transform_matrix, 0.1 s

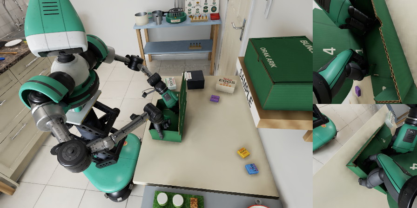R 516 -104 43, 18 -25 -95, -7 96 -27, 46, tips 15 20 124, 23 82 126, 6 80 125, -10 40 66, -22 39 60. L 570 78 48, 43 33 -84, -47 88 11, 0, tips 15 -38 123, 23 -52 125, 6 -49 125, -10 -43 56, -22 -42 51. Base. Camera 681 -637 784, -23 69 -69, 97 20 -11
right matrix: -0.981 -0.071 0.183 0.516 -0.117 0.961 -0.251 -0.104 -0.158 -0.267 -0.951 0.043; gripper: 0.046; thumb: 0.015 0.020 0.124; index: 0.023 0.082 0.126; middle: 0.006 0.080 0.125; ring: -0.010 0.040 0.066; little: -0.022 0.039 0.060
left matrix: -0.767 -0.471 0.435 0.570 -0.348 0.876 0.335 0.078 -0.539 0.106 -0.836 0.048; gripper: 0.000; thumb: 0.015 -0.038 0.123; index: 0.023 -0.052 0.125; middle: 0.006 -0.049 0.125; ring: -0.010 -0.043 0.056; little: -0.022 -0.042 0.051
base: 0.000 0.000 0.000

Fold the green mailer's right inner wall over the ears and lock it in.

right matrix: -0.968 -0.160 0.192 0.513 -0.209 0.939 -0.273 -0.108 -0.136 -0.304 -0.943 0.031; gripper: 0.026; thumb: 0.015 0.025 0.123; index: 0.024 0.078 0.125; middle: 0.006 0.076 0.124; ring: -0.010 0.040 0.065; little: -0.021 0.039 0.058
left matrix: -0.771 -0.471 0.428 0.570 -0.347 0.875 0.338 0.078 -0.533 0.112 -0.839 0.042; thumb: 0.021 -0.068 0.108; index: 0.020 -0.039 0.118; middle: 0.004 -0.034 0.115; ring: -0.010 -0.043 0.055; little: -0.021 -0.041 0.051
